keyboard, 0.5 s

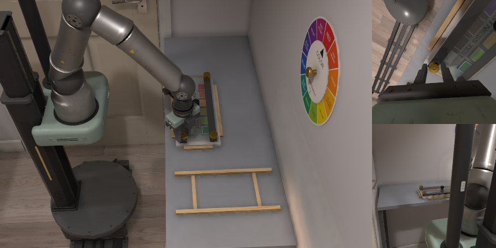R -11 1054 868, 0 100 0, 75 0 67, 34. Base. Camera 1103, 0 75 66, 100 0 0

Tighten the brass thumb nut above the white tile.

> q19 x20
